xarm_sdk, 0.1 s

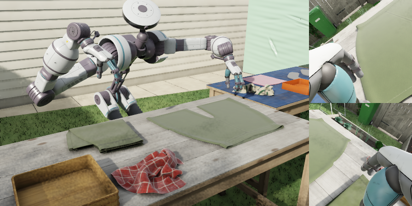R 435 -498 1067, 1 17 -99, 100 4 1, 119, tips 21 -14 152, 30 130 154, 6 130 155. L 691 266 894, 0 0 -100, -94 35 0, 55, tips 21 -20 153, 30 -96 154, 6 -96 155. Base. Camera 1473 -1286 1383, -65 69 -33, 73 68 -2
right.set_servo_cartesian([434.7, -497.6, 1066.8, 179.3, -9.8, 92.5])
right.set_gripper_position(850)
right.move_thumb(21.3, -13.5, 151.9)
right.move_index(30.0, 129.6, 153.6)
right.move_middle(5.7, 130.2, 154.5)
left.set_servo_cartesian([690.9, 265.6, 893.6, 179.9, 0.1, -110.4])
left.set_gripper_position(393)
left.move_thumb(21.2, -20.3, 152.9)
left.move_index(29.7, -95.8, 154.4)
left.move_middle(6.0, -95.6, 154.9)
base.move(0.0, 0.0, 0.0)

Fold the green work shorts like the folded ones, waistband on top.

right.set_servo_cartesian([445.3, -483.8, 1071.9, 179.4, -11.3, 92.4])
left.set_servo_cartesian([690.8, 265.6, 893.6, 179.9, 0.0, -110.4])
left.move_thumb(21.1, -20.2, 152.9)
left.move_index(29.7, -95.9, 154.4)
left.move_middle(6.0, -94.7, 154.3)
